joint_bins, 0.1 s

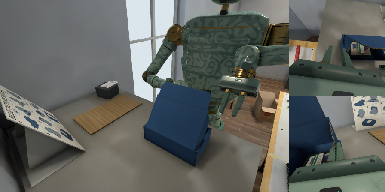R joints 29 31 -71 122 -21 -93 109, 467 -107 106, 99 -1 -14, -1 -100 -1, 2. L joints 104 46 -108 142 71 -100 123, 437 156 186, 68 -4 -73, -16 -98 -9, 29. Torso joints 348. Base. Camera 915 194 474, -67 -57 -48, -62 78 -5

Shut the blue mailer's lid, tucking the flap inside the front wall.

128 128 128 128 128 128 128 0 134 134 132 125 140 138 100 67 128 128 128 128
